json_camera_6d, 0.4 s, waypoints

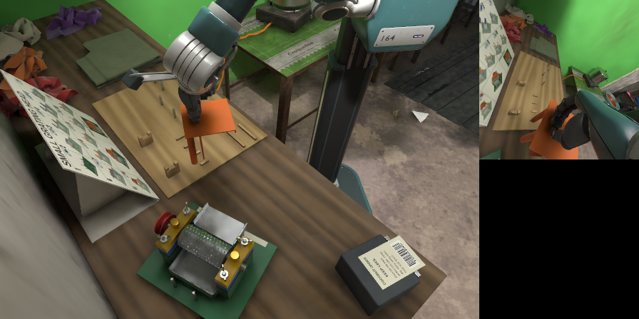R -98 -102 729, 4 63 77, -21 -75 63, 15, tips 15 31 124, 24 62 125, 5 59 125, -10 43 56, -22 42 51. Base. Camera 1556, -2 -64 -77
{"arm": {"position": [-0.098, -0.102, 0.729], "rotation": [-0.977, 0.187, -0.100, -0.207, -0.751, 0.627], "gripper": 0.015, "thumb": [0.015, 0.031, 0.124], "index": [0.024, 0.062, 0.125], "middle": [0.005, 0.059, 0.125], "ring": [-0.010, 0.043, 0.056], "little": [-0.022, 0.042, 0.051]}, "base": [0.000, 0.000, 0.000]}

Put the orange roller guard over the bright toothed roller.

{"arm": {"position": [-0.106, 0.006, 0.617], "rotation": [-0.765, 0.528, -0.369, -0.642, -0.583, 0.497], "gripper": 0.000, "thumb": [0.017, 0.055, 0.116], "index": [0.021, 0.048, 0.121], "middle": [0.005, 0.049, 0.120], "ring": [-0.011, 0.043, 0.056], "little": [-0.022, 0.042, 0.051]}, "base": [0.000, 0.000, 0.000]}
